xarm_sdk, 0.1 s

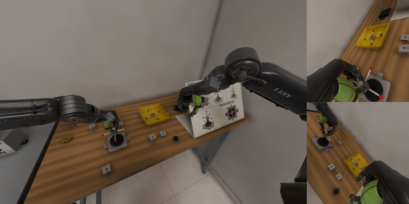R 389 -241 1079, 0 -1 -100, 89 45 0, 20, tips 15 22 124, 15 72 126, 6 43 74, -10 40 66, -21 39 59. L 482 69 965, 1 0 -100, -87 49 -1, 9, tips 21 -35 124, 25 -63 126, 5 -56 124, -10 -43 56, -22 -42 51. Base. Camera 108 -23 1342, 80 -23 -56, -27 -96 0
right.set_servo_cartesian([389.2, -240.5, 1078.9, -179.8, 0.3, 116.8])
right.set_gripper_position(180)
right.move_thumb(15.4, 22.3, 124.3)
right.move_index(15.3, 72.1, 125.8)
right.move_middle(6.2, 43.1, 74.0)
right.move_ring(-9.9, 40.2, 65.9)
right.move_little(-21.3, 39.3, 59.2)
left.set_servo_cartesian([482.4, 68.6, 964.6, -179.7, 0.2, -119.1])
left.set_gripper_position(82)
left.move_thumb(21.3, -35.2, 124.3)
left.move_index(24.7, -62.9, 125.7)
left.move_middle(5.1, -55.8, 124.0)
left.move_ring(-10.0, -43.1, 55.8)
left.move_little(-21.8, -41.7, 51.2)
base.move(0.0, 0.0, 0.0)

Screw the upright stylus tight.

right.set_servo_cartesian([388.7, -241.6, 1078.9, -179.9, 0.2, 116.8])
right.set_gripper_position(181)
right.move_thumb(15.3, 22.4, 124.3)
right.move_index(15.2, 71.7, 125.8)
right.move_middle(6.0, 43.0, 73.9)
right.move_ring(-10.0, 40.2, 65.4)
right.move_little(-21.1, 39.3, 59.2)
left.set_servo_cartesian([481.3, 64.7, 965.9, -179.8, -0.3, -119.0])
left.set_gripper_position(191)
left.move_thumb(19.3, -27.2, 124.3)
left.move_index(24.7, -70.9, 125.7)
left.move_middle(5.1, -65.8, 125.0)
left.move_ring(-10.0, -42.1, 56.8)
left.move_little(-21.4, -41.5, 51.5)
